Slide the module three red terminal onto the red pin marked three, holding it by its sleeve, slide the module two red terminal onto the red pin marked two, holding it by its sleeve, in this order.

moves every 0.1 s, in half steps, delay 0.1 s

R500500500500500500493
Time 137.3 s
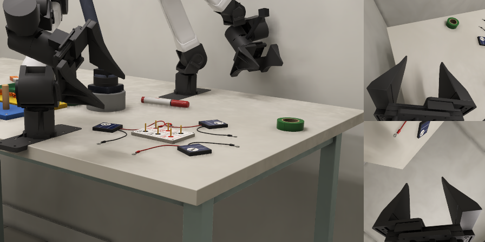C514 R474559526591534476541436564075 L564563666543556429412510454075

R510510498499498511500
R526524498495496527493
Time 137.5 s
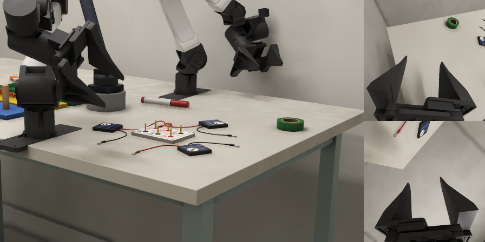C514 R474559526591534476541436564068 L564563666543556429412510454075

R545536518492478546500
R559542543491456558492
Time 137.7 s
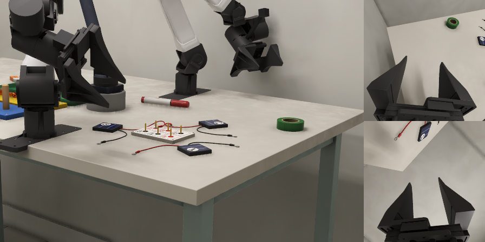C514 R476561528590539481541437566061 L564563666543556429412510454075

R556534558483440563500
R545528566477428567493
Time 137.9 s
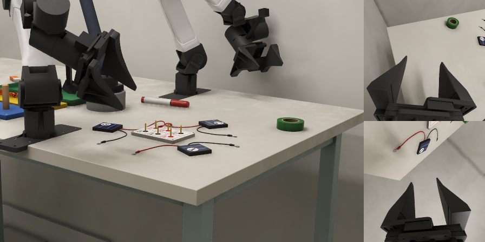C514 R482564534587550493538443572053 L564563666543556429412510454075

R538522567465420561500
R539514560455416549493
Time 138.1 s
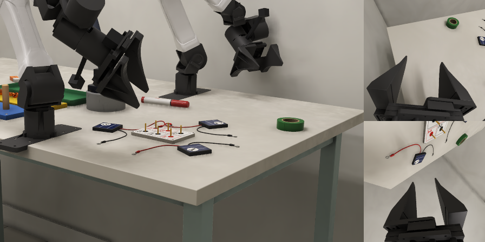C514 R487565540579560508530450582046 L564563666543556429412510454075

R524512555445416537500
R498518557440416530493
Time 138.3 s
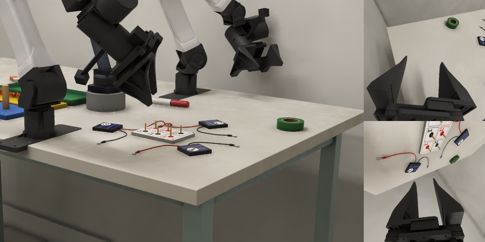C514 R491566546569570518516460590039 L564563666543556429412510454075

R480524562436418528500
R474526563437418531500
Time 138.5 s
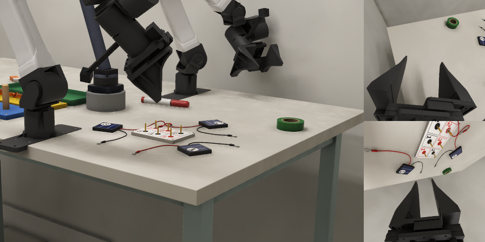C514 R492566549564574522502470595032 L564563666543556429412510454075

R489524566439418532500
R513520567443418529500
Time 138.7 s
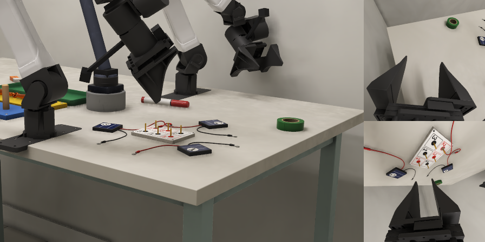C514 R490569558552582525478484596032 L564563666543556429412510454075

R532524570451426522500
R540532572461438516497
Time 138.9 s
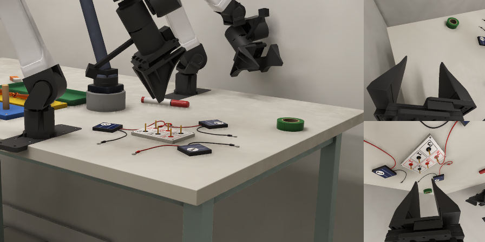C514 R491570565541588525459494591032 L564563666543556429412510454075

R525544556471458512500
R502552535480476512500
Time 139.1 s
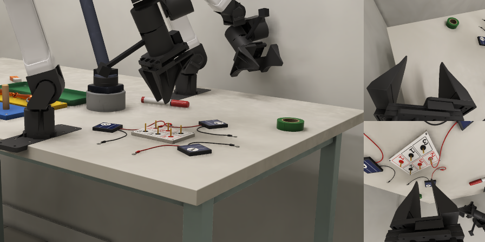C514 R493573571532592524445498583029 L564563666543556429412510454075

R495546515487490509500
R496530503
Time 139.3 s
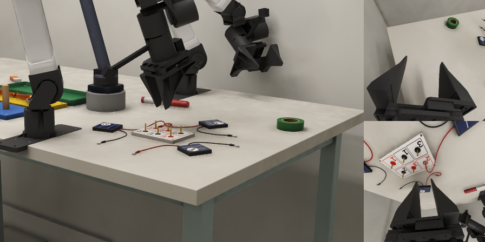C514 R493577575527594522439499579029 L564563666543556429412510454075

hold
hold
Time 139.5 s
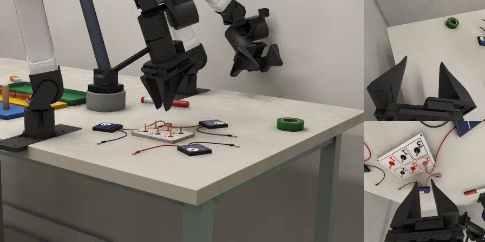C514 R493577575527594521439500579029 L564563666543556429412510454075

R497518501497500501483
R503528508501504503500
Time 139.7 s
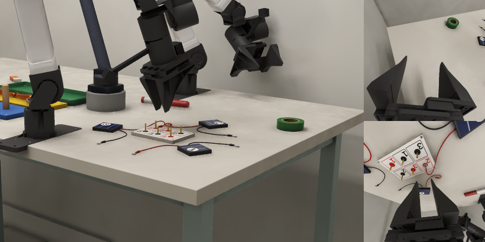C514 R493578575526594520439500579029 L564563666543556429412510454075

R503540515505508503500
R500550518508508506500
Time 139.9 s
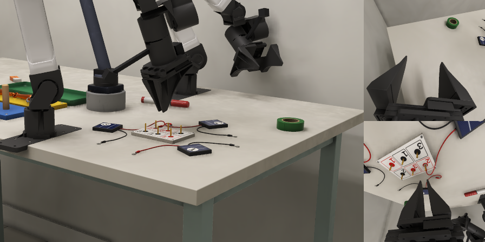C514 R493579575526594520439500579012 L564563666543556429412510454075

R494554517508506506500
R490550515507504508500
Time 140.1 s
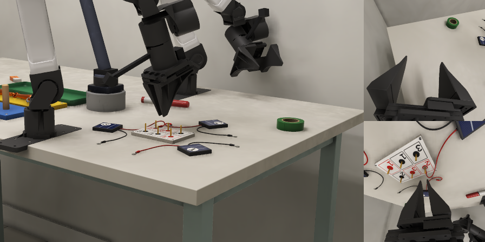C514 R493582575525594521440499580012 L564563666543556429412510454075

R491542513
R492534512504502505500
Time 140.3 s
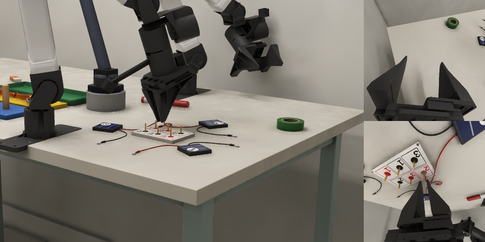C514 R492585576524595521441497581012 L564563666543556429412510454075

R493530510
R491526509504502505500
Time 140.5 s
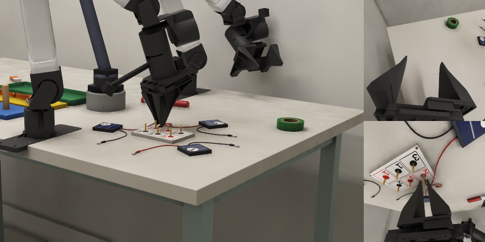C514 R491586576523595521441496581012 L564563666543556429412510454075

R489524508
R491520509
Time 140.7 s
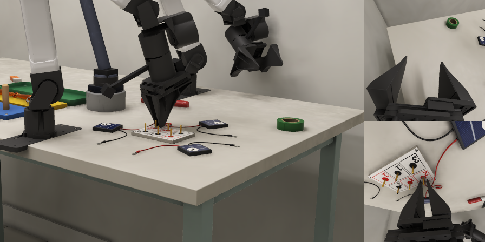C514 R491587576523595521441496581012 L564563666543556429412510454075

hold
hold
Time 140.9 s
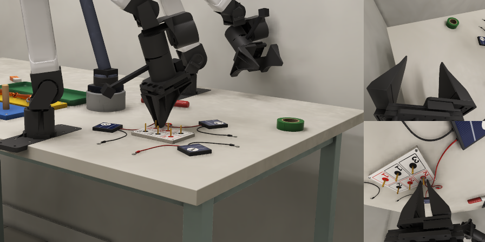C514 R491587576523595521441496581012 L564563666543556429412510454075

R495510504501500503500
R499502502500500500488
R499500502
hold
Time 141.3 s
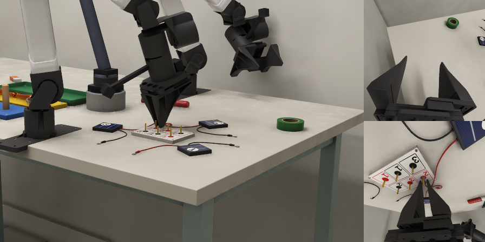C514 R491587576523595522441496581004 L564563666543556429412510454075

R500500500
R497496501500498500500
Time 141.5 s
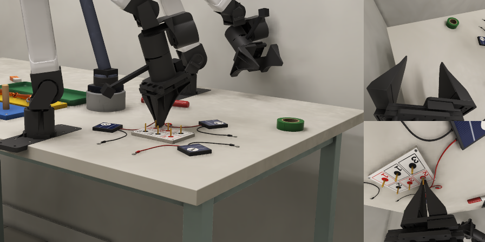C514 R491587576523595521441496581004 L564563666543556429412510454075

R488474501503486504500
R479452503506470505500
R478444504508448506500
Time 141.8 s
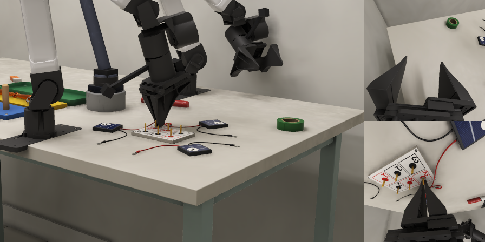C514 R491587576523595521440496580004 L564563666543556429412510454075

R479446505511428505500
R481462502511414505500
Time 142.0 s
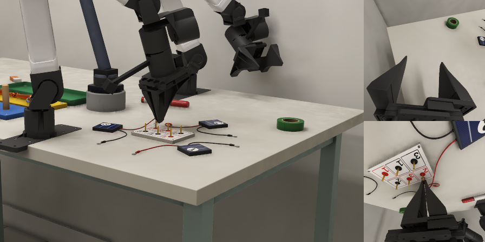C514 R491583576520595524433496574004 L564563666543556429412510454075

R483478498511406505500
R489488495511400505500
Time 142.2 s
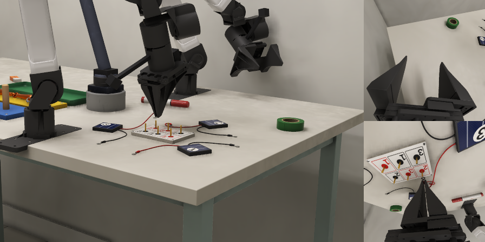C514 R490581576515595529421494561004 L564563666543556429412510454075

R496492494510398503500
R501496494510398503500
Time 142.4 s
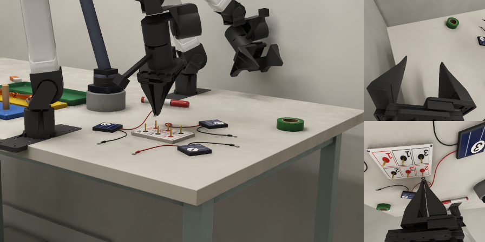C514 R489580575508594532410492543004 L564563666543556429412510454075

R506494492512402499500
R513494493513410497500
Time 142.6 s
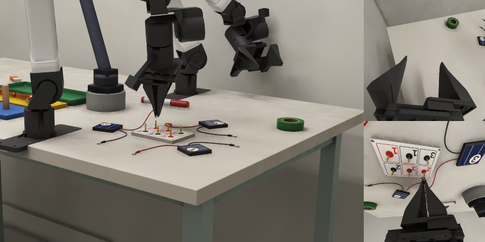C514 R490580574500594534403491523004 L564563666543556429412510454075

R517494493511420497500
R518496491509432496500
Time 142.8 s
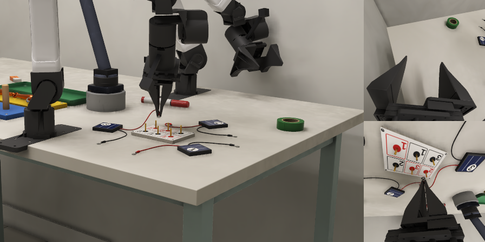C514 R491580573494594535400492504004 L564563666543556429412510454075

R517498489505444496500
R516498486502456496500
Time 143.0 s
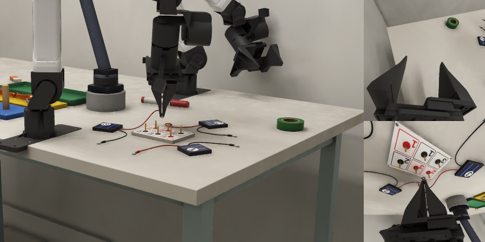C514 R492580573489593535401493489004 L564563666543556429412510454075

R517500484499466497500
R523502485498474495500
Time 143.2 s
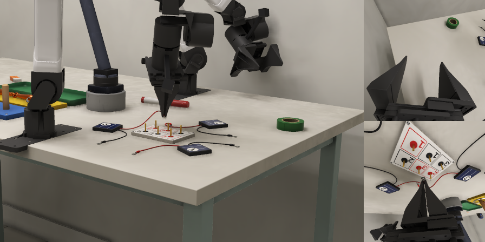C514 R493580572487593534402494479004 L564563666543556429412510454075

R528504485498482495500
R516512486
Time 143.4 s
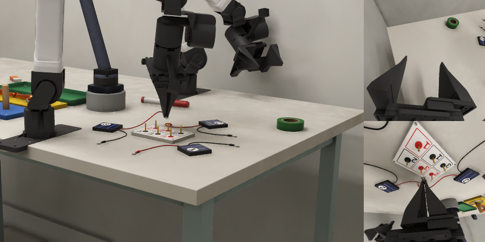C514 R494580572486593534404495474004 L564563666543556429412510454075

R505520487497492501500
R501520489
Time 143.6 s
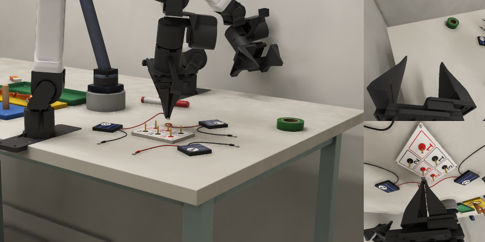C514 R495581571486593534404496472004 L564563666543556429412510454075

hold
hold
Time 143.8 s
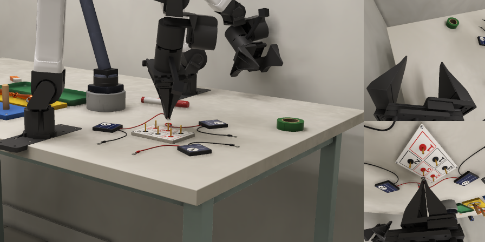C514 R495581571486593533404496471004 L564563666543556429412510454075

hold
R499516488497496501500
R500516487496496500500
R499516488
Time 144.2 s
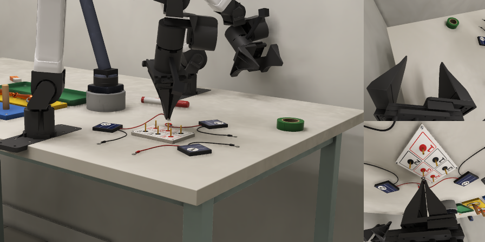C514 R495581571486593533405496470004 L564563666543556429412510454075

R498516490496498503500
hold
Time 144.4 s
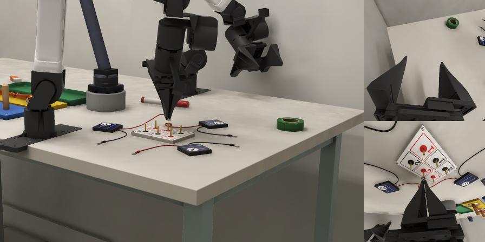C514 R495581571486593533405496470004 L564563666543556429412510454075

hold
R496514498502504505500
R495512504504508505500
hold
R496512503
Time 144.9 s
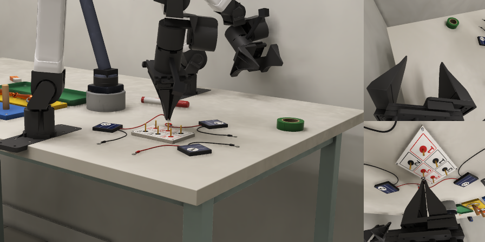C514 R495581571486593533405496470004 L564563666543556429412510454075

hold
hold
R496512503
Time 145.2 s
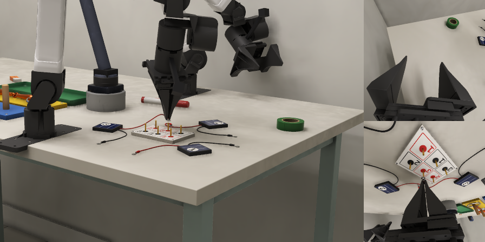C514 R495581571486593534404496471004 L564563666543556429412510454075

R496512503504504505500
hold
R495512502
R496512500503504504500
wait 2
R496512500502506505500
R494514499502508505500
R494516499501508507500
R492522498502506510500
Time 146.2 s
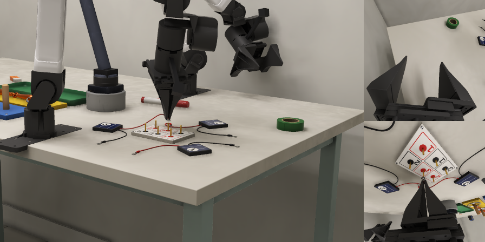C514 R495581571486593534404496471004 L564563666543556429412510454075

R491526500
R491528500501504512500
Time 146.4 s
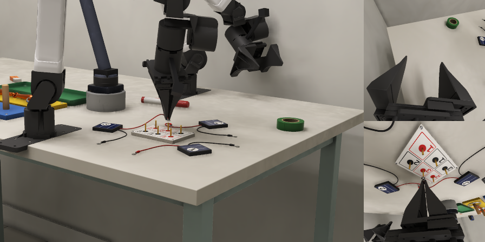C514 R495582571485593534404495472004 L564563666543556429412510454075

hold
hold
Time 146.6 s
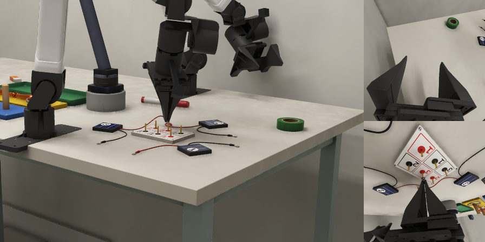C514 R494583571484593534404493472004 L564563666543556429412510454075

R494516499
hold
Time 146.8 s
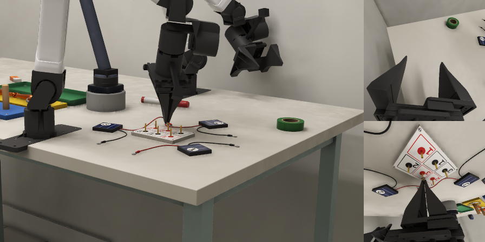C514 R494583571483593534404493472004 L564563666543556429412510454075

R494514499
R496520500
R496528500503506508500
R496534500
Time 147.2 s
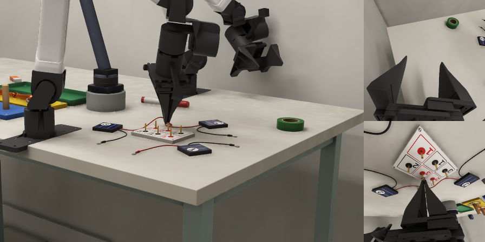C514 R494584571483593534404492472004 L564563666543556429412510454075

R494536499503506511500
R494534499
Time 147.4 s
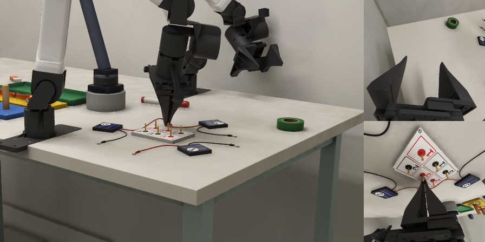C514 R494585571482592534404491472004 L564563666543556429412510454075

R493528501502504510500
R493524501503504508500
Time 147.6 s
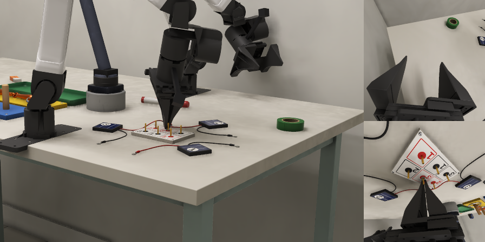C514 R494586571481592534404490472004 L564563666543556429412510454075

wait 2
R493522501503504508510
R493522501503504508509
